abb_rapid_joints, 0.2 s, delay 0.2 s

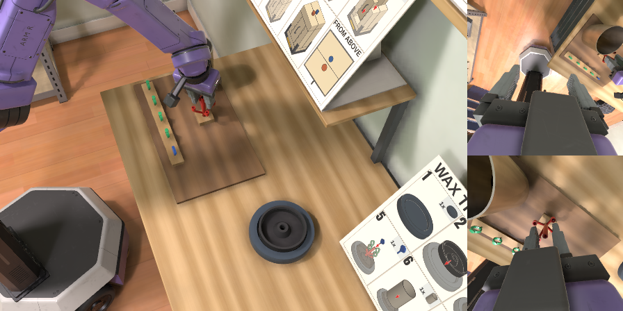R joints 150 9 -16 117 27 -27 -51, 466 -351 84, 19 8 -98, 37 -93 0, 28. L joints 128 5 75 76 94 110 -149, 462 -52 309, 0 0 -100, 0 -100 0, 94. Torso joints 730. Base. Camera -30 -946 1010, 39 39 -84, 71 -71 0
T_ROB_R: MoveAbsJ [150.3,9.3,-16.3,117.5,26.9,-27.3,-51.0], vmax, fine, tool0;
T_ROB_R: g_MoveTo 28.2;
T_ROB_L: MoveAbsJ [127.9,5.4,75.2,76.4,93.6,109.7,-149.3], vmax, fine, tool0;
T_ROB_L: g_MoveTo 94.0;
Set_torso [730.0];
Set_base [0.0,0.0,0.0];

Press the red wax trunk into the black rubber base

T_ROB_R: MoveAbsJ [150.1,9.5,-16.2,117.6,26.8,-26.8,-51.2], vmax, fine, tool0;
T_ROB_R: g_MoveTo 0.2;
T_ROB_L: MoveAbsJ [127.9,5.3,75.2,76.3,93.6,109.7,-149.4], vmax, fine, tool0;
Set_base [0.1,0.0,0.0];
